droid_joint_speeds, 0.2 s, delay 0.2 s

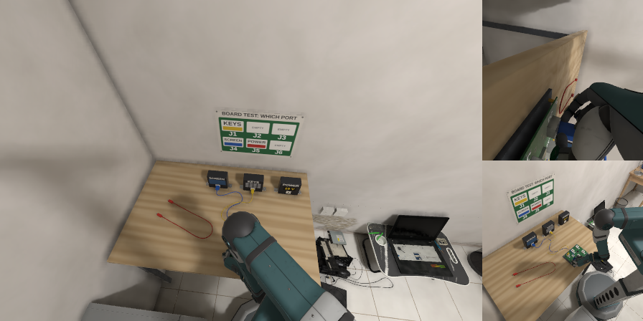R joints -76 90 116 -90 -66, 186 401 33, 69 47 -56, -54 84 4, 7, tips 13 31 107, 19 62 109, 7 45 62. Torso joints 896. Base. Head 38 51. Camera 0 218 993, 50 39 -77, 61 -79 0

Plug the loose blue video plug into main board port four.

[0.00, 0.00, 0.00, 0.00, 0.00, 0.95, -0.023, -0.091, 0.046, -0.014, 0.099, 0.060, 0.000, 0.000, 0.000, 0.001, 0.000, 0.000, 0.00, 0.00, 0.00]
